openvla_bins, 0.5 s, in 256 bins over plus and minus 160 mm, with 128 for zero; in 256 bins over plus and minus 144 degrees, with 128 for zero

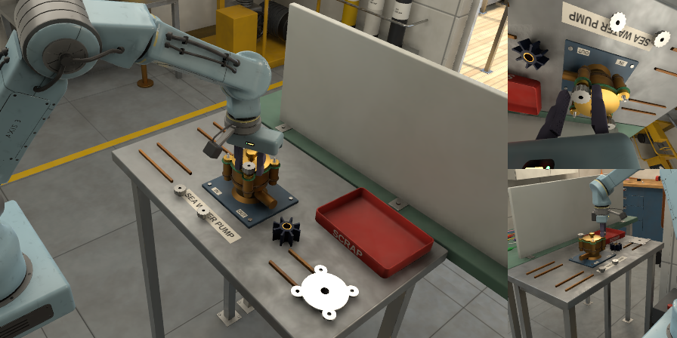R -25 -10 1009, -4 79 61, -92 -26 28, 34. Base. Camera 717, 4 -80 -60

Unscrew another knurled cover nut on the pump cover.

138 124 134 126 170 160 121 128 128 128
